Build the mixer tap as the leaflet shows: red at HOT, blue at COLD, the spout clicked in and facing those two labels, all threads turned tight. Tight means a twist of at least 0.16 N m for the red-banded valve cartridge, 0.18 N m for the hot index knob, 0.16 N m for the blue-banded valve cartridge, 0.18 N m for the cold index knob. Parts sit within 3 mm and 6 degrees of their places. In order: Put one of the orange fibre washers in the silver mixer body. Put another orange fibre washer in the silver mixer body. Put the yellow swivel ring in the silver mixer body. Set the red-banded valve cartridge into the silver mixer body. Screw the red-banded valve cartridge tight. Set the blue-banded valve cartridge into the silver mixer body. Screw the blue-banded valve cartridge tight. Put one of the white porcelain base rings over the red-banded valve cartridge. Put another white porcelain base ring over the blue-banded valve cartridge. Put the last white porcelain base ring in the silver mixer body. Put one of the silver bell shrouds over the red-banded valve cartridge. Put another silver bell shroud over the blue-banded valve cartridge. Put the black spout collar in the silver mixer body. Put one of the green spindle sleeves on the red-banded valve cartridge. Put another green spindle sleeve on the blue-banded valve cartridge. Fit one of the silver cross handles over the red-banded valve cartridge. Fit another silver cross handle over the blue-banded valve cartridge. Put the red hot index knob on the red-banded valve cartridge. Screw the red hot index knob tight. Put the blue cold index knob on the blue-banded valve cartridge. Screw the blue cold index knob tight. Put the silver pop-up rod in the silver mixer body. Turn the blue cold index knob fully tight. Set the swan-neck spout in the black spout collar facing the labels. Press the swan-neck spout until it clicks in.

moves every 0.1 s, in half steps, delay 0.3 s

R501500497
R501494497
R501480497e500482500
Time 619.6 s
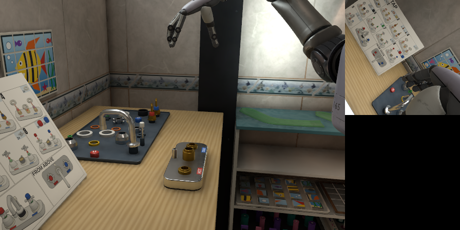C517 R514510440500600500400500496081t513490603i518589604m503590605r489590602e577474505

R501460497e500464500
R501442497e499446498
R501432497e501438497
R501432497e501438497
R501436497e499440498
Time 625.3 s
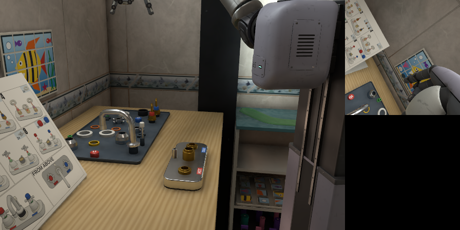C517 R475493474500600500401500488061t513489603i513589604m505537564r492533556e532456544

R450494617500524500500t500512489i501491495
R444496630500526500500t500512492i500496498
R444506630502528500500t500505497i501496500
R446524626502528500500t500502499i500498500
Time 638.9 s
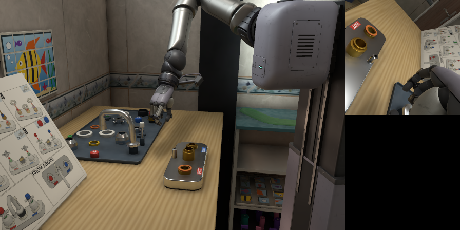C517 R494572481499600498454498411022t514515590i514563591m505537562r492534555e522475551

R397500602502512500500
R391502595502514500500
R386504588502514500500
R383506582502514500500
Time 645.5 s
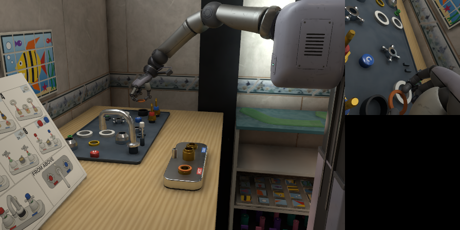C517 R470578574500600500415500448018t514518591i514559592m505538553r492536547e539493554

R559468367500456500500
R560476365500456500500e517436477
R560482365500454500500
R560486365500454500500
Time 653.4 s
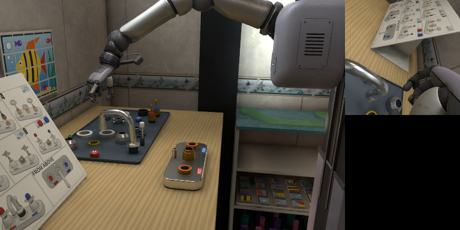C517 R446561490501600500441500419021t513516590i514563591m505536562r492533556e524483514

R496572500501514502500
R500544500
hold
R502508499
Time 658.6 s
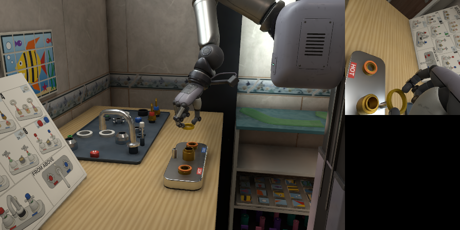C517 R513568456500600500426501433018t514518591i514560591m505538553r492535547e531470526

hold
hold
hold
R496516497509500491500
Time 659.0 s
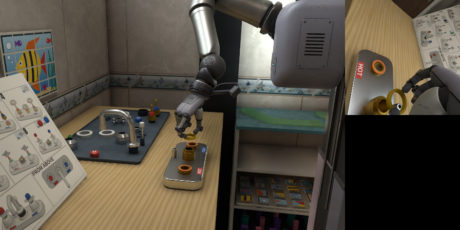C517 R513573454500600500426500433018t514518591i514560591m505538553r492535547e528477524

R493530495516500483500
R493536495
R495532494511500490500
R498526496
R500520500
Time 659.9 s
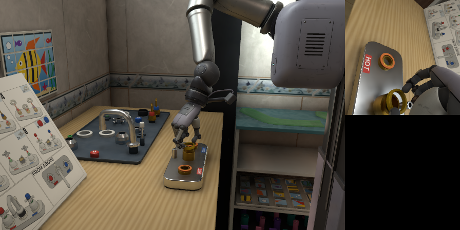C517 R513580454508599508426511433018t514518591i514560591m505538553r492535547e526477516

R506502503
R506502503
R506502503497500504500e498518522
R505502502493500508500
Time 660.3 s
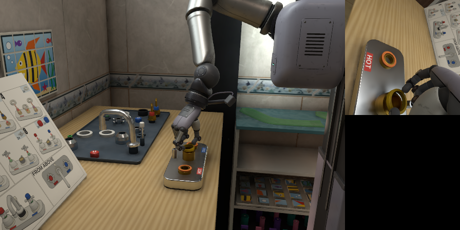C517 R513581454508599507426511433018t514518591i514560591m505538553r492535547e526478516

R503504501489500513500
R502506499487500514500
R502506499489500510500
hold
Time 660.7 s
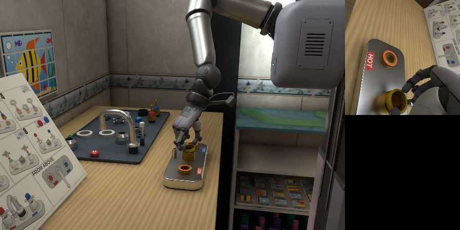C517 R513581454507600506426509433018t514519591i514560591m505538553r492535547e525480519

hold
hold
hold
Rt501505498i501495498r500501500
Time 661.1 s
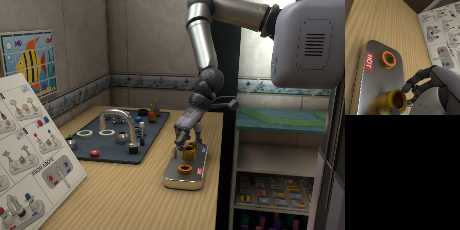C517 R513582454501600500426501433018t514519591i514560591m505538553r492535547e525486524

Rt500502500i500498500r500501500
Rt500499500i500501500r500499500
R499498498t500498500i500502500r500499500
R499486498t500497500i500503500
R499472498m500499503r500499503
R502458499m500500505r500499504
R502456499m500500505r500499505
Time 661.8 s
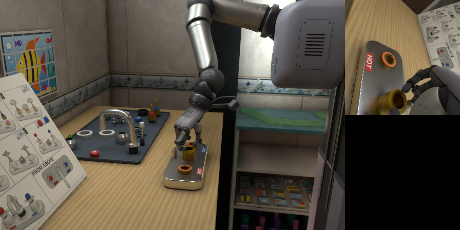C517 R513582454500600500426500433019t514518591i514560592m505538553r492535547e525486525

R502466499m500500505r500499505
Rm500500504r500500504
Rm500500504r500500503
hold
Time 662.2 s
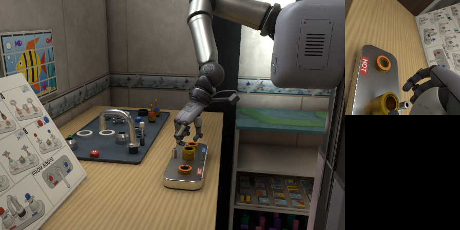C517 R513577454500600500426500433022t514516591i514563592m505537557r492534551e526481524

hold
hold
Rt500499503i499503505m500500504
Rt500492510i501511511m499504519
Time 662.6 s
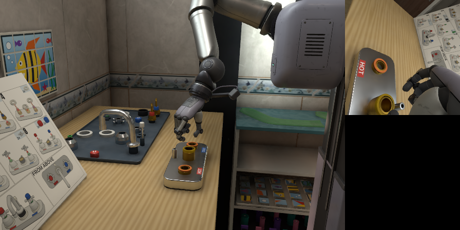C517 R513575454500600500426500433022t514515591i514563592m505537562r492534555e527479524

Rt501482513i502520512m499521535
Rt501478509i505520507m500541536
Rt499483503i505514502m501543523
Ri504506499m501531506
Rt498496499m501517500
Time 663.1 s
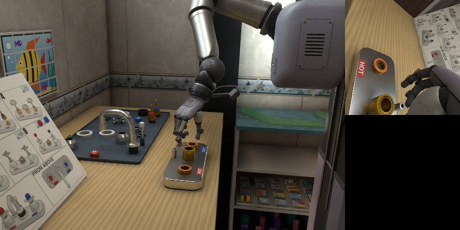C517 R513575454500600500426500433049t514503603i515580604m504547592r492534555e527479524

hold
hold
Rm500501500
R500496500500502500500t500504501i500496500m500496500
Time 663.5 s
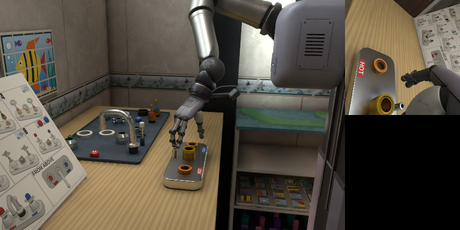C517 R513575454500600500426500433081t513490603i519587605m505588605r492534555e527479524

R494482510500510500500t500512501i500489500m500488500
R484466526500520500500t500513501m500488500
R469458552500532500500t500513500i501494499m500488500e529464541
R457458577500540500500t500512500i501492499m500488500
R446466596500546500500t500512500i500489500m500488500
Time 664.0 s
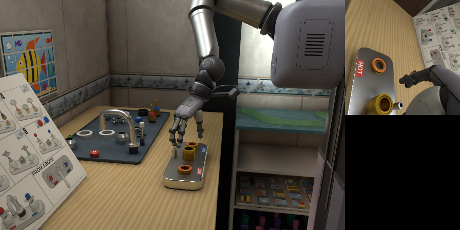C517 R513574455500600500424500435070t513497605i519578607m505581605r492534555e527478525

R443474607500550500500t500506500i500490500m500495500
R442482609501550502500t500504500i500495500m500495500
R443486611501550502500t500501500i500499500m500498500e537490557
R447490614501550502500t500506499i500498499m500496499r500500499e536496556
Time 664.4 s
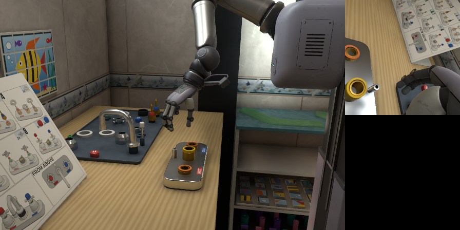C517 R506568467500600499412500452043t513512605i520567605m505567605r492534555e532473532

R449492615500550500500t500501500i500499500m500499500r500500501e534498552
R455496616502552499500t500505500i500497500m500497500r500500499e534500548
R458498617502550499500t500499500i500501500m500501500r500500501
R463498619502550499500t500499500i500501500m500501500
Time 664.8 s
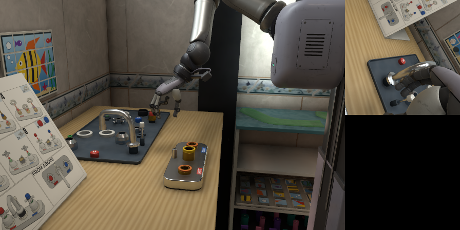C517 R497566485500600499402500478035t513516604i520563605m505563605r492534555e538471541

R466498620500550500500
R471498621500550500500
R474500622501550502500
R478500622502552499500e529508534
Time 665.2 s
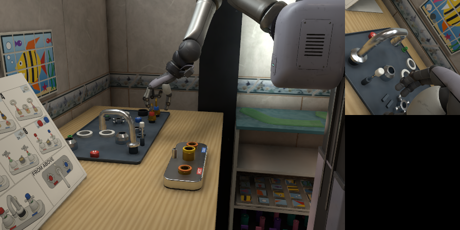C517 R490565503500600500400500505035t513516604i520564605m505564605r492534556e544471548

R481500623502552499500
R484500624502550499500
R487502622501550502500
R491502613501546502500
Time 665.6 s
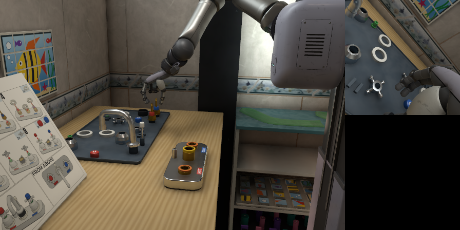C517 R486565523500600499406500533036t513515604i520564605m505564605r492534556e549471554

R493506599500540500500
R495514568502528499500
R498524539502516499500
R499522516
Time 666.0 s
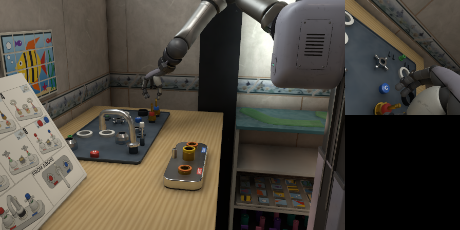C517 R484566542500600499417500556036t513515604i520564605m505564605r492534556e553473558

hold
hold
hold
hold
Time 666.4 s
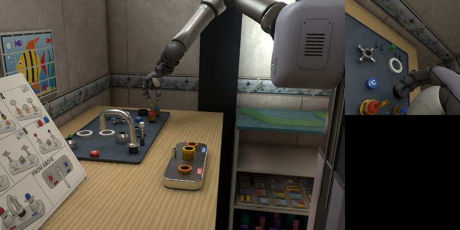C517 R483569549500600500423500564036t513515604i520564605m505564605r492534556e552475559

R498504496500502500500
R495512498
R495530498
R496546497
R501558497
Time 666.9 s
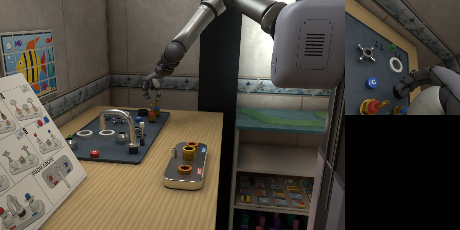C517 R483570550500600500423500564036t513515604i520564605m505564605r492534556e552475559

R501562497e479544502
R501558497
R501550497
R501538497
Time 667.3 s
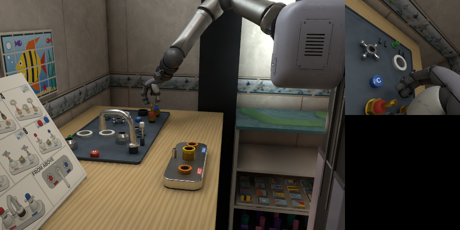C517 R482576549500600500424500565036t513515604i520564605m505564605r492534556e549479559

R501528497
R502518499
R502512499t500504500i500496500m500496500
Rt500511500i500488500m500488500
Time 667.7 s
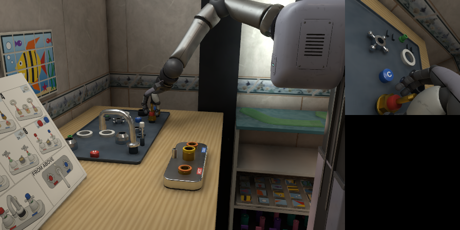C517 R482584549500600500424500565036t513515604i520564605m505564605r492534556e546485559

Rt500505500i500498500m500498500r500500499
Rt500501500i500498500m500499500
Rt501505499i499496499m500496499
Rt501514496i499491498m500491497r500500498
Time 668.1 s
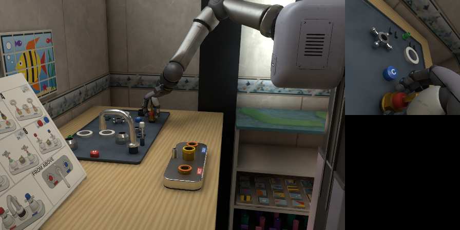C517 R482587549500600500424500565027t513519604i520559605m505559605r492534556e545487558

Rt502521493i499488497m499489496r500500497
hold
Rm499489497r500500498
Ri498489497m500489496r500500498
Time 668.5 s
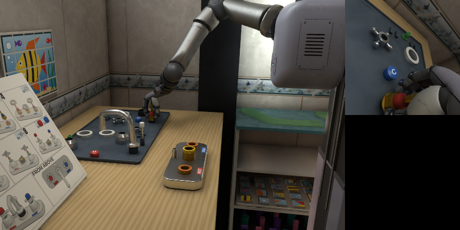C517 R482587550500600500424500565023t513522604i520557605m506557605r492534555e545487558

Rt501513497i498492498m500492498r500500498
R502490499r500500498
R502472499r500500498
R502454499m500493497r500501498
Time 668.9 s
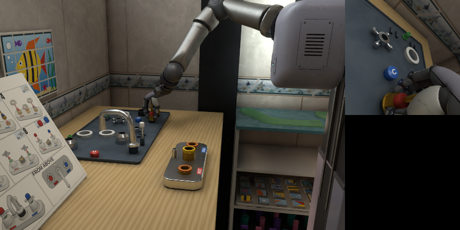C517 R482587549500600500424500565021t513523604i521557605m505557605r492534551e545487558

R501442497
R501448497
R501464497t501517495i499491498m500493497r500501499
Rt501519494i499490497m500492497
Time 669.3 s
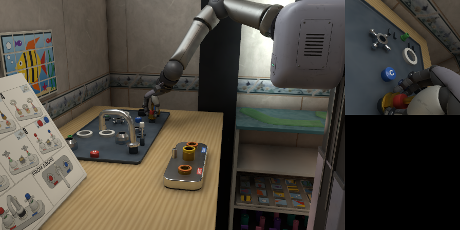C517 R482585550500600500424500565022t513522605i520557605m505557605r492534549e546485559

Rt501521493m500491497
R501498497i498490497r499501499
hold
Rm500490496
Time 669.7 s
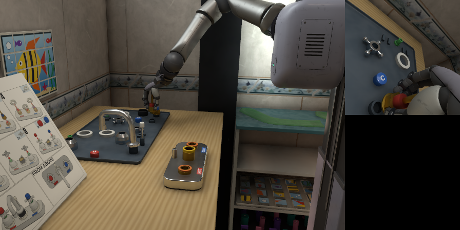C517 R482578550500600500424500565022t513522605i520556605m505556605r492535548e548481559

hold
B497502504
B487507516
B472513534
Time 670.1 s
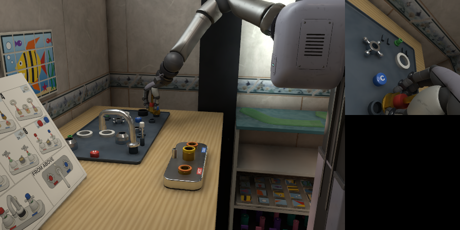C517 R482578550500600500424500565021t512523604i520556605m505556605r491536547e548481559

B458519551
B449523561
B446525565
B448523563
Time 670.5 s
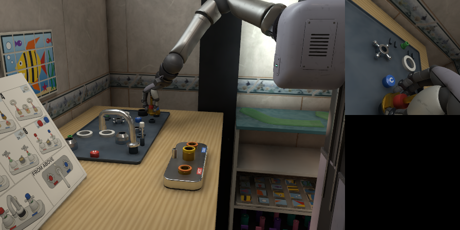C517 R482579542501600499421501561021t512523604i520556605m505556605r491536547e548481553

B455520555
B467515542
B481509524
hold
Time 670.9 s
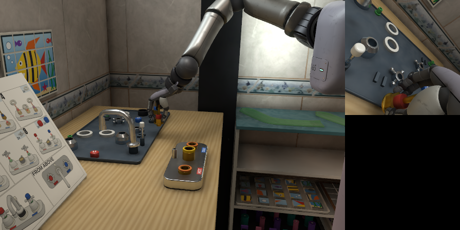C517 R492578506500600500411500546021t512523604i520556605m505556605r491536547e553481530

hold
hold
hold
hold
